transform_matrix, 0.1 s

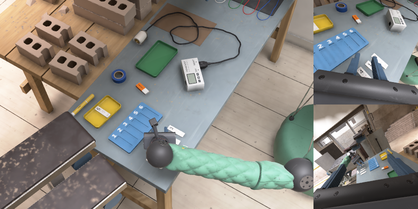R 671 -387 317, 86 51 -7, 47 -83 -30, 110. L 960 -10 72, -26 -74 -62, -94 34 -1, 32. Camera 1200 737 1424, -17 -53 -83, -94 34 -3
right matrix: 0.214 0.468 0.857 0.671 -0.227 -0.830 0.510 -0.387 0.950 -0.304 -0.071 0.317; gripper: 0.110
left matrix: -0.214 -0.941 -0.263 0.960 -0.581 0.339 -0.740 -0.010 0.785 -0.005 -0.619 0.072; gripper: 0.032

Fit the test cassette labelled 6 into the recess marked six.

right matrix: 0.213 0.469 0.857 0.671 -0.226 -0.830 0.510 -0.387 0.951 -0.303 -0.070 0.317
left matrix: -0.306 -0.872 -0.382 0.930 -0.554 0.489 -0.673 0.025 0.774 0.006 -0.633 0.068
